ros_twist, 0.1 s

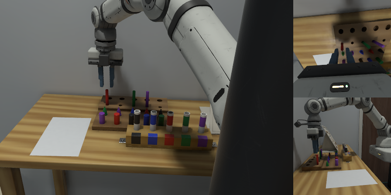R 682 307 108, -1 0 -100, -6 -100 1, 23. Base. Camera -177 219 463, 90 -6 -43, -4 -100 4

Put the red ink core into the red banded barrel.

twist: {linear: {x: -0.007, y: -0.002, z: -0.064}, angular: {x: 0.00, y: 0.00, z: 0.00}}
gripper: {position: 0.023}
cmd_vel: {linear: {x: 0.000, y: 0.000}, angular: {z: 0.00}}
